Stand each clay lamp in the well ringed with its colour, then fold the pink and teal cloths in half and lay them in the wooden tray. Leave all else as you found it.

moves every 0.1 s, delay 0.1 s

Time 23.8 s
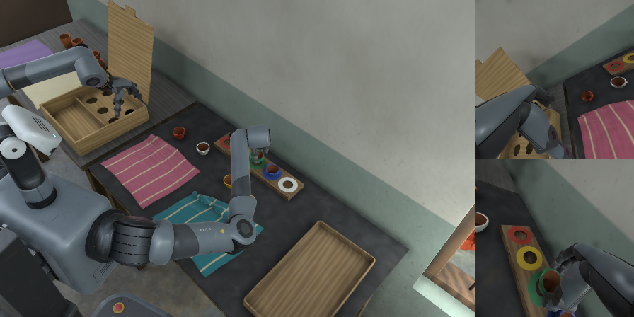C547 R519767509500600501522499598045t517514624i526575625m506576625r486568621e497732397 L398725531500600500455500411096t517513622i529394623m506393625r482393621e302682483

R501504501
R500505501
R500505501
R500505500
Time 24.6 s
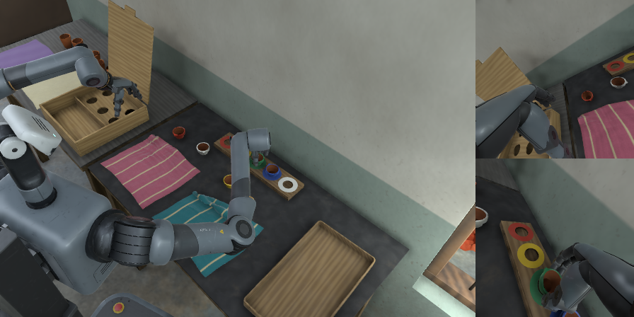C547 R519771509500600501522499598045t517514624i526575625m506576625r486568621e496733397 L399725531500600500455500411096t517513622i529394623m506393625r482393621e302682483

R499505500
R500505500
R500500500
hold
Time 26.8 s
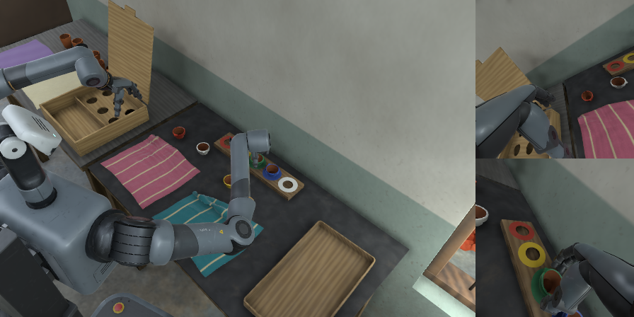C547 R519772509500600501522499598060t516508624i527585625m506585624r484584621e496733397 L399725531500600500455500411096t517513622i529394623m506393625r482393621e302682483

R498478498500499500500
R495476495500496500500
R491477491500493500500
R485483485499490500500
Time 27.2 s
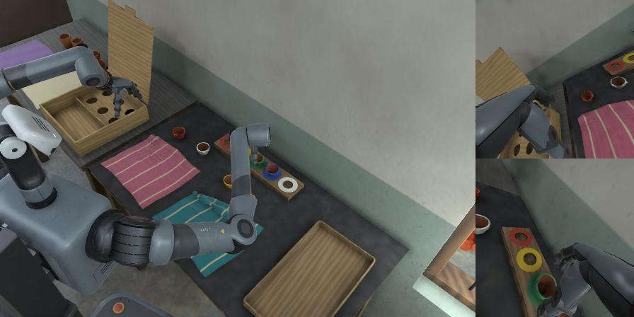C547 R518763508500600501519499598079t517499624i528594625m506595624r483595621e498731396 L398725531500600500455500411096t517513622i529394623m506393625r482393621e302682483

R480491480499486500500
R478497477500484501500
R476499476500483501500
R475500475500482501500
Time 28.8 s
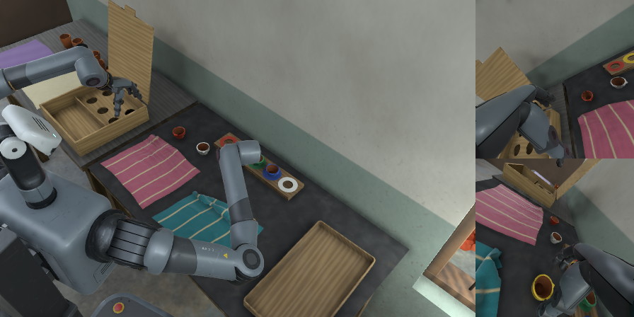C547 R493765484500600500460500592079t517499624i528594625m506595624r483595621e502733375 L399725531500600500455500411096t517513622i529394623m506393625r482393621e302682483

R500505500t500504500i500495500m500495500r500495500
R500511500
R500517499t500504500m500495500r500495500
R501520499t499500500i500499500m500499500
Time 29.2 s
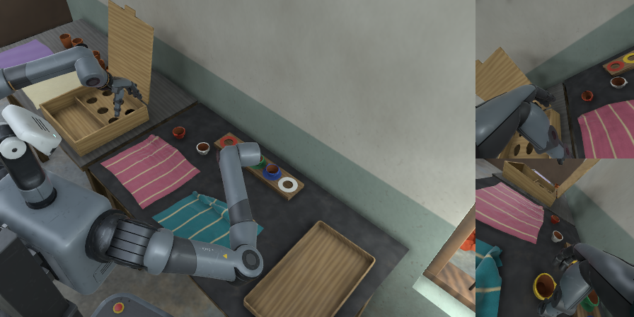C547 R494768484500600500460500592071t517502624i527590625m506590624r484590621e501734375 L398725531500600500455500411096t517513622i529394623m506393625r482393621e302682483

R501518500t500505500i500497500m500498500
R500513500t500501500i500499500m500499500r500499500
R500507500t500502500i500499500
R500502500
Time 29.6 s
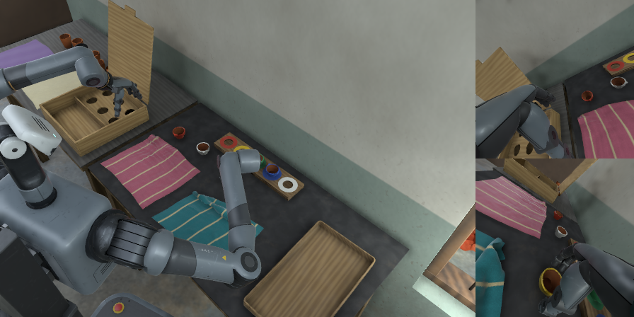C547 R494775484500600500460500592067t517505624i527588625m506588624r484589621e500736374 L399725531500600500455500411096t517513622i529394623m506393625r482393621e302682483

hold
Rt500502500i500498500m500497500r500497500
Rt500507500i499492500m500492500r501492500
Rt500511500i499488500m500488500r501488500
Rt500511500i499488500m500488500r501488500
Rt500510500i499490500m500490500r501490500
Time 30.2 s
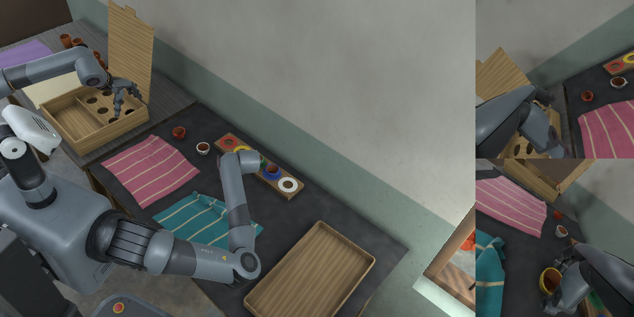C547 R494775484500600500460500592053t517511624i527581625m506581625r484581621e500737374 L398725531500600500455500411096t517513622i529394623m506393625r482393621e302682483

Rt500499500i500499500m500501500r500495500
Rt500503499i500499499m500501499
Rt501508499i500497499m500500499
Rt501511499i500495499m500497499
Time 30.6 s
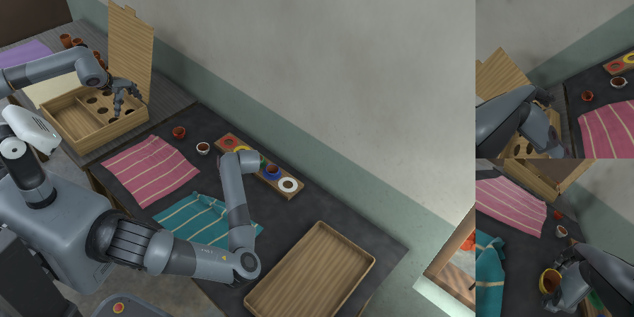C547 R494775484500600500460500592048t517513624i526577625m506577624r485572621e500737374 L398725531500600500455500411096t517513622i529394623m506393625r482393621e302682483

Rt501509499
Rt501510499i499492499m500495499r500498500
hold
Rr500498500
R500499500m500496500
R500495500
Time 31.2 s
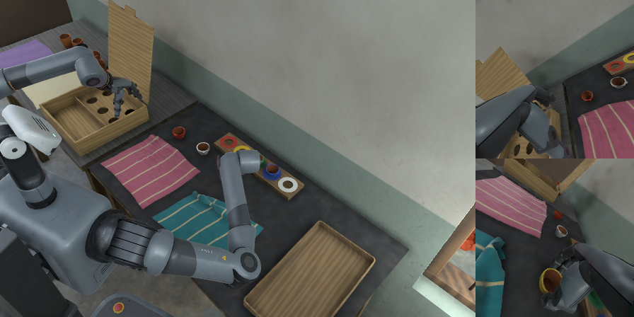C547 R494775484500600500460500592045t517515624i526577625m506576624r485570621e500737374 L399725531500600500455500411096t517513622i529394623m506393625r482393621e302682483

R500489500
R500481501
R501475504500501500500
R504474513500503500500
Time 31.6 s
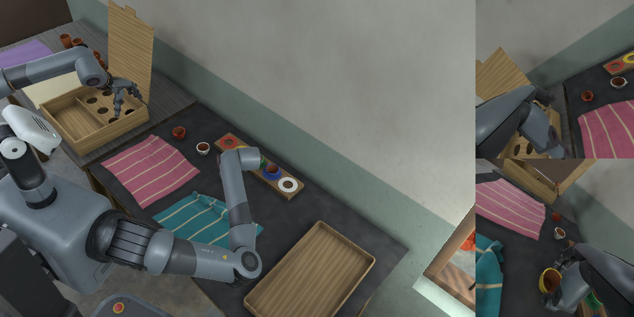C547 R494771484500600500461500592045t517514624i526577625m506576625r485570621e500735375 L399725531500600500455500411096t517513622i529394623m506393625r482393621e302682483

R506476523500504500500
R509484534500506500500
R512491543500508500500
R514496548500509500500
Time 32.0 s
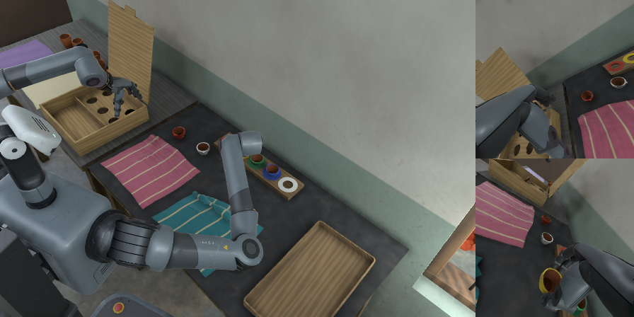C547 R497761494500600500466500594045t517514624i526577625m506576625r485570621e501732385 L399725531500600500455500411096t517513622i529394623m506393625r482393621e302682483

R514499549500510499500
R513503544500509499500
R511507537501507499500
R508511527501505499500
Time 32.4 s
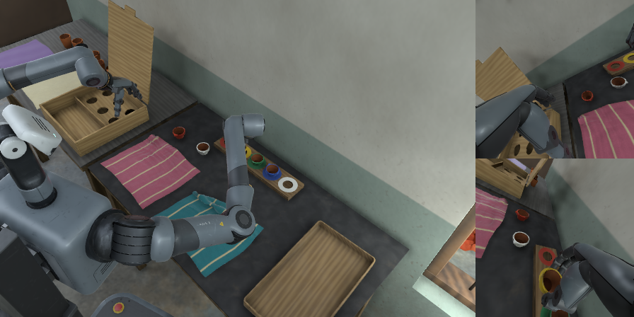C547 R503760514499600499480501598045t517514624i526577625m506576625r485570621e496728405 L398726531500600500455500411096t517513622i529394623m506393625r482393621e302682483

R505513517501504499500
R502512508
R501510502
hold
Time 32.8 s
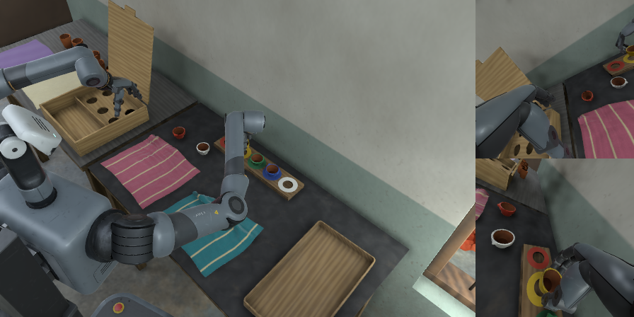C547 R505765523500600499485501599045t517514624i526577625m506576625r485570621e491726413 L398726531500600500455500411096t517513622i529394623m506393625r482393621e302682483

hold
hold
hold
R500500500
R499502500
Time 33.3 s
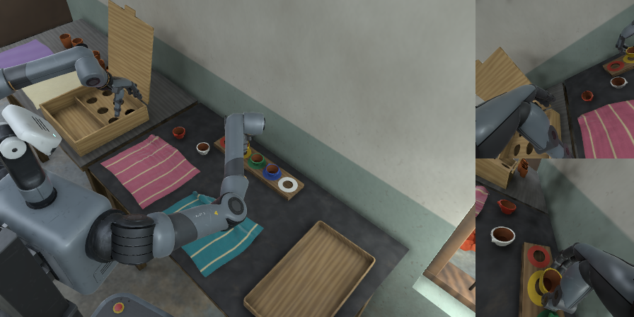C547 R505767522500600500485500599045t517514624i526577625m506576625r485570621e491727412 L398725531500600500455500411096t517513622i529394623m506393625r482393621e302682483

R499504501
R499505501
R499505500
R500505499
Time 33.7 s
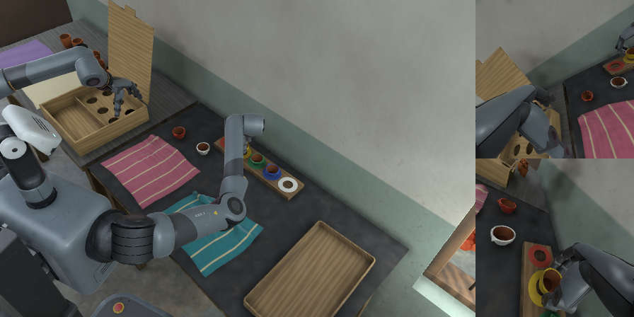C547 R505769523500600500485500599045t517514624i526577625m506576625r485570621e490727413 L399726531500600500455500411096t517513622i529394623m506393625r482393621e302682483

R500505499
R500505500
R500505500
R500505500
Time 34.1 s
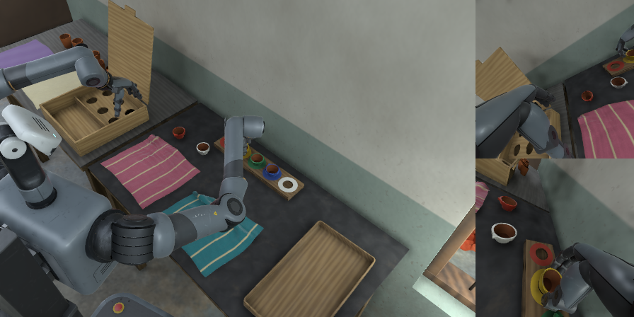C547 R505771523500600500485501599045t517514624i526577625m506576625r485570621e490728413 L399725531500600500455500411096t517513622i529394623m506393625r482393621e302682483

R500505500
R500505500
R500505499
R500499499
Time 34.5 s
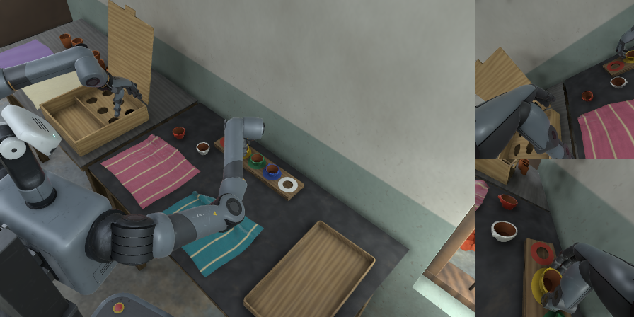C547 R505772523500600500485500599045t517514624i526576625m506576625r485570621e490729413 L398725531500600500455500411096t517513622i529394623m506393625r482393621e302682483

hold
hold
R500500500
hold
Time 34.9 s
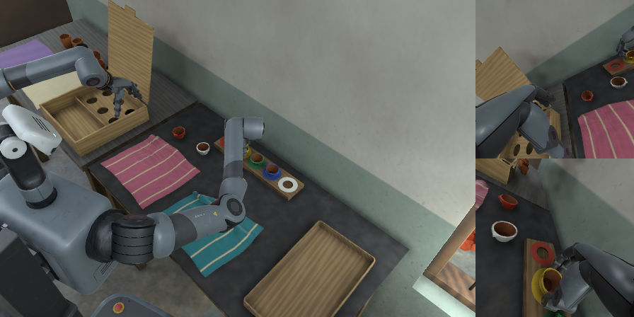C547 R505772523500600500485501599045t517514624i526576625m506576625r485570621e490729413 L399726531500600500455500411096t517513622i529394623m506393625r482393621e302682483

hold
Rt500505500i500497500m500498500
Rt500501500i500500501m500499500
Rt500499500i500501500m500501500r500501500
Rt500499500i500501500m500502500r500502500
Rt500498500i500502500m500503500r500503500
Rt500497500i500503500m500503500r500504500
Rt500496500i500505500m500506500r499509500
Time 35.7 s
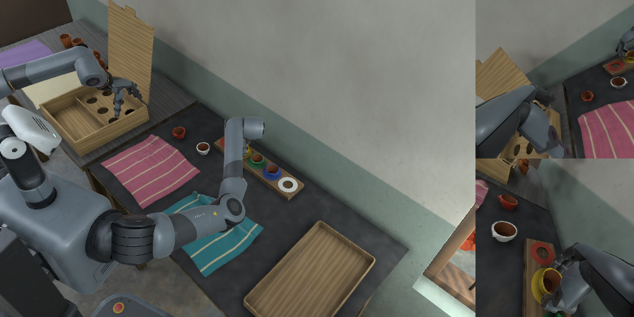C547 R505772523500600500485500599050t517512624i526578625m506578625r485572621e490729413 L398725531500600500455500411096t517513622i529394623m506393625r482393621e302682483

Rt500498500r499511500
hold
hold
R500497500t500496500i500505500m500505500r499506500
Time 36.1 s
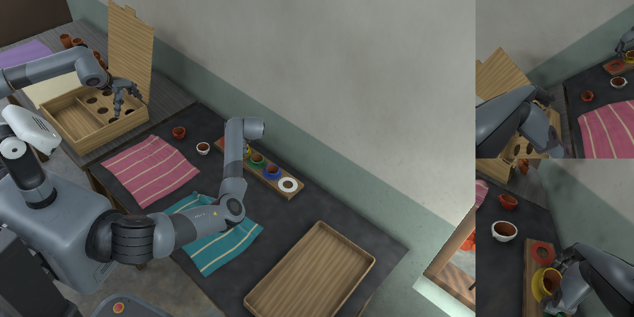C547 R505772523500600500485501599058t517509624i527583625m506584625r484582621e490729413 L398725531500600500455500411096t517513622i529394623m506393625r482393621e302682483

R500492500t500490500i501511500m500510500r499511500
R498484500m500510500
R495477501
R489475504
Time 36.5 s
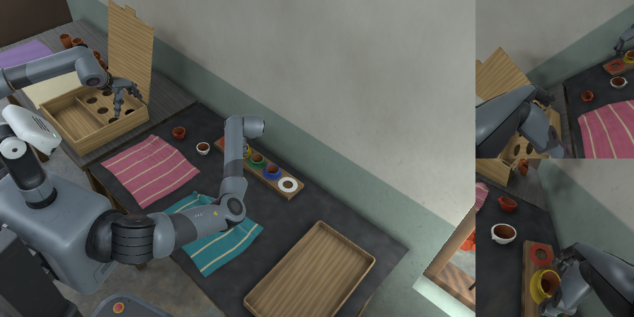C547 R505769523500600500485500599074t516501624i528592625m506592625r483593621e490728413 L399725531500600500455500411096t517513622i529394623m506393625r482393621e302682483

R480477509
R468484513
R458491517
R452496520
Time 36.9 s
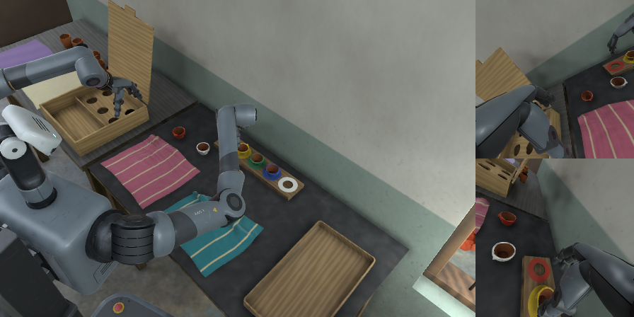C547 R496759526500600500485500599079t516499624i528594625m506595625r483594621e489725416 L399725531500600500455500411096t517513622i529394623m506393625r482393621e302682483

R449499521
R449500521
R449500520
R449500520
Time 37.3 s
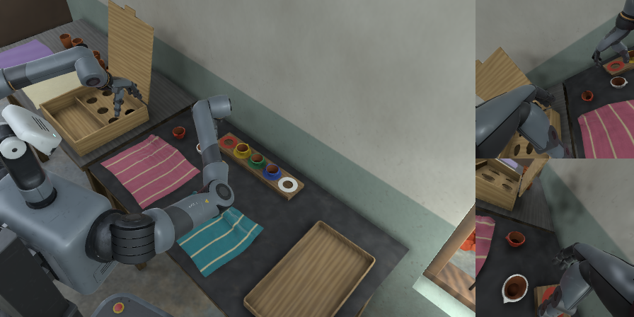C547 R474758536500600499486501599079t516499624i528594625m506595625r483594621e481725424 L398725531500600500455500411096t517513622i529394623m506393625r482393621e302682483

R450500520
R451501520
R455503519
R464507515
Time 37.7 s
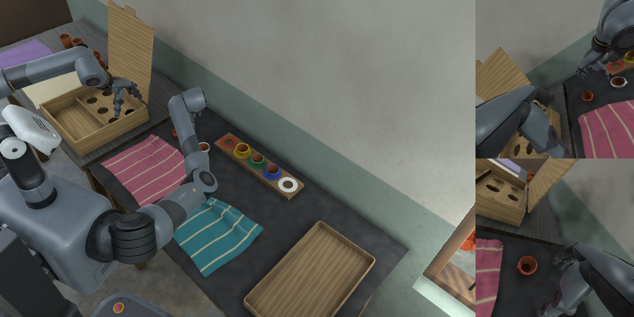C547 R452759545500600499485501599079t516499624i528594625m506595625r483594621e468723433 L398725531500600500455500411096t517513622i529394623m506393625r482393621e302682483

R474510510501500500500
R485511505
R494510502
R499507501
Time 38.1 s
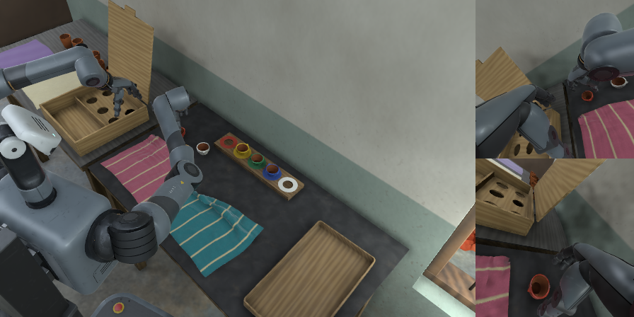C547 R440763550500600499486501599079t516499624i528594625m506595625r483594621e458721438 L398725531500600500455500411096t517513622i529394623m506393625r482393621e302682483

R500503500
hold
hold
hold
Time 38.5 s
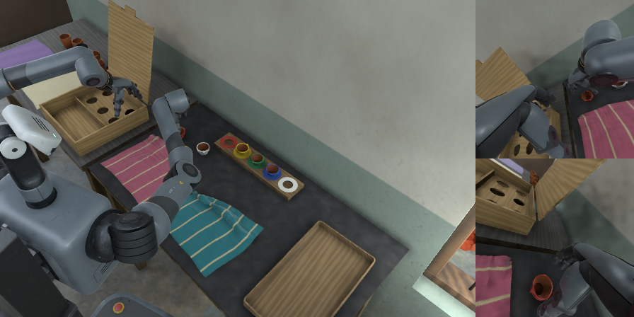C547 R439765550500600500486500599079t516499624i528594625m506595625r483594621e458722438 L398725531500600500455500411096t517513622i529394623m506393625r482393621e302682483

R501505500t500505500i500497500m500496500r500496500
R501512500
R500518500i500497500m500496500r500495500e499503499
R500520500t500503500i500497500m500496500
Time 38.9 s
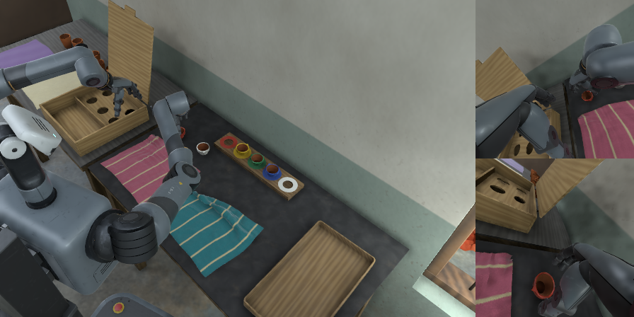C547 R439768550500600500485500599072t516503624i528591625m506591625r483591621e457723438 L398725531500600500455500411096t517513622i529394623m506393625r482393621e302682483

R501517500t500503500i500499500m500499499
R500513500t500501500m500498500
R500507500t500502500
R500502499t500506500i500497500m500498500
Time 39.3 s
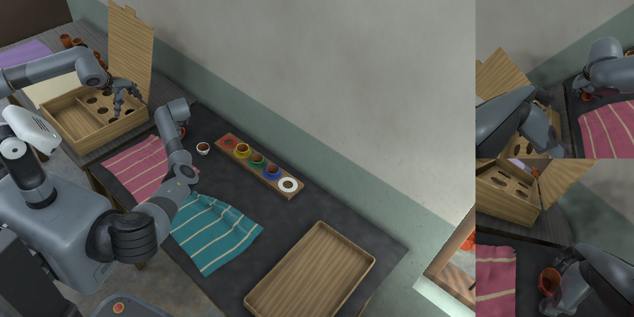C547 R439775550500600500485500599067t517506624i527590625m506589625r484589621e456724438 L398725531500600500455500411096t517513622i529394623m506393625r482393621e302682483

Rt501500500i500501500m500500499
Rt500504500i500498500m500498500r500495500
R500500500t500501500m500498500r500498500
Rt500507500i499493500m500492500r501494500
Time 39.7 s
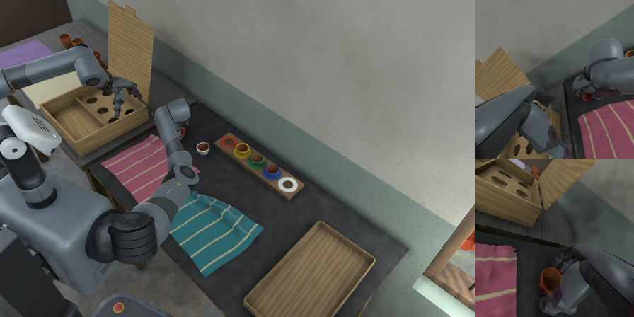C547 R439775550500600500486500599063t517509624i527589625m506587625r484586621e456724438 L398725531500600500455500411096t517513622i529394623m506393625r482393621e302682483

Rt500511500i499490500m500488500r501490500
Rt500511500i499490500m500488500r501488500
Rt500509500i499489500m500494500r501489500
Rt500500499i500500499m500500499r500497500
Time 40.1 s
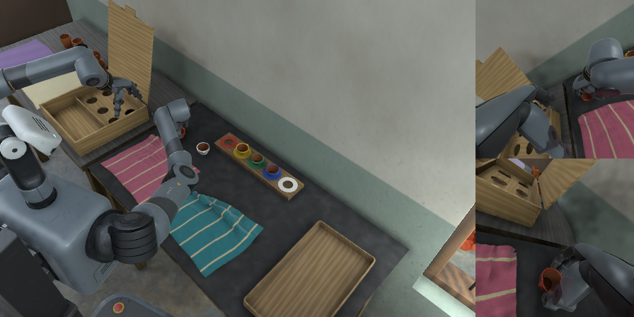C547 R439775550500600500486500599046t517516624i526579625m506578625r485575621e456724438 L398725531500600500455500411096t517513622i529394623m506393625r482393621e302682483

Rt501505499i500500499m500499499
Rt501510498i500498499m500498499
hold
Rt500510499i500494500m500495500r500499500
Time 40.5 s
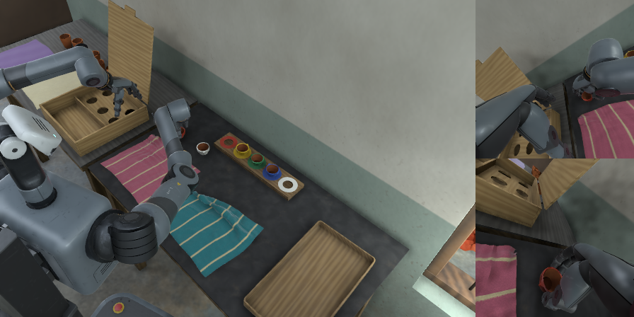C547 R439775550500600500486500599046t517517623i527580624m506578624r485574621e456724438 L398726531500600500455500411096t517513622i529394623m506393625r482393621e302682483

Rm500494499
hold
Rt501510499r500499500
hold
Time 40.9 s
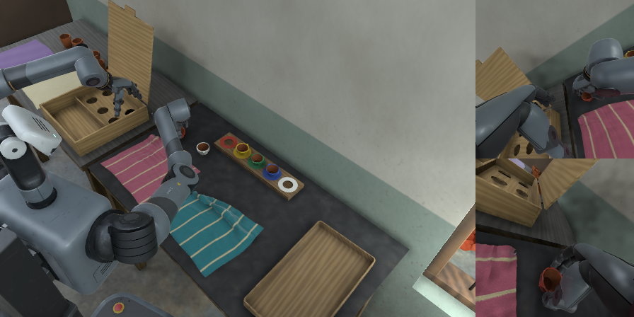C547 R439775550500600500486500599045t516517623i526579625m506578625r485573621e455724438 L398725531500600500455500411096t517513622i529394623m506393625r482393621e302682483

R500497500
R500492500
R501484500
R503477499
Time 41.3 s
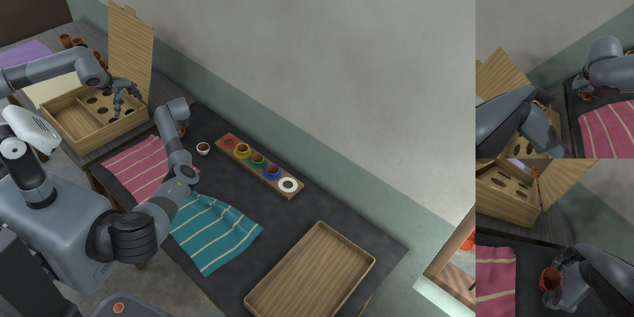C547 R439773550500600500486500599045t516517623i526579625m506578625r485572621e456724438 L398726531500600500455500411096t517513622i529394623m506393625r482393621e302682483

R509473497
R518474495
R530480492
R540489490
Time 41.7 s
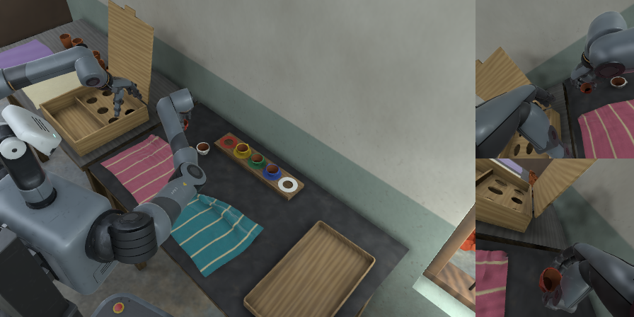C547 R445762549500600500486500599045t516517623i526579625m506578625r485572621e461722437 L398725531500600500455500411096t517513622i529394623m506393625r482393621e302682483

R548495488
R552498487
R552499486
R552499486
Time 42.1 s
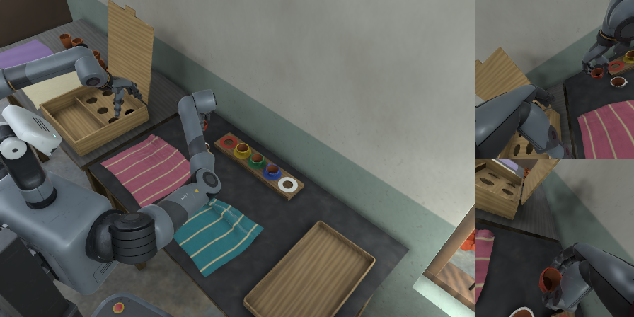C547 R466760543500600500486500599045t516517623i526579625m506578625r485572621e472723431 L399725531500600500455500411096t517513622i529394623m506393625r482393621e302682483

R549501487e520495488
R543506489
R534509492
R523512494
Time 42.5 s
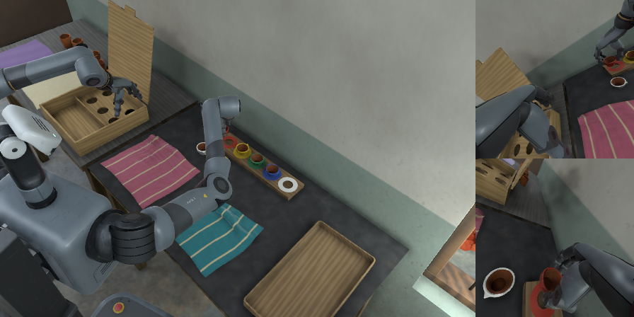C547 R487762538500600500485500599045t516517623i526579625m506578625r485572621e480722426 L399725531500600500455500411096t517513622i529394623m506393625r482393621e302682483

R512512497
R505511499
R500507500
hold
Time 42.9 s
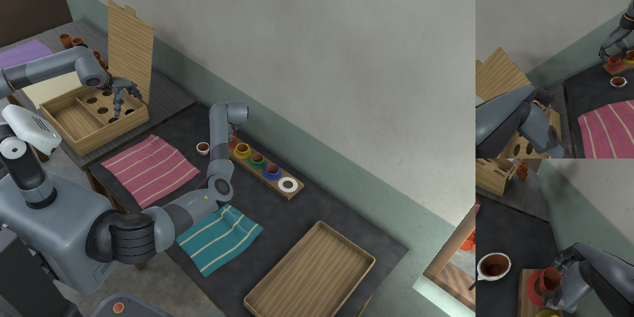C547 R491767536500600500485500599045t516517623i526579625m506578625r485572621e481723425 L399726531500600500455500411096t517513622i529394623m506393625r482393621e302682483

hold
R500500499
hold
R500500500
R500501500
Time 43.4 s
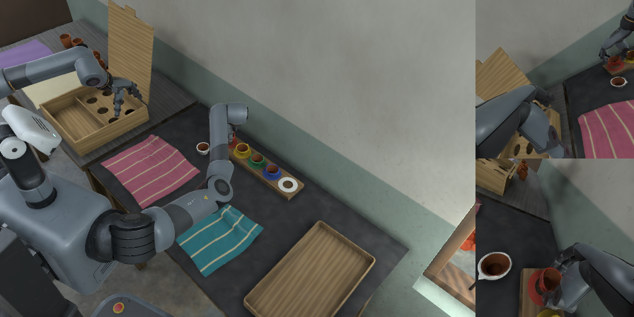C547 R491767536500600500485500599045t516517623i526579625m506578625r485572621e481723425 L398725531500600500455500411096t517513622i529394623m506393625r482393621e302682483

R500503500t502510499
R500505499
R499505499
R500505500
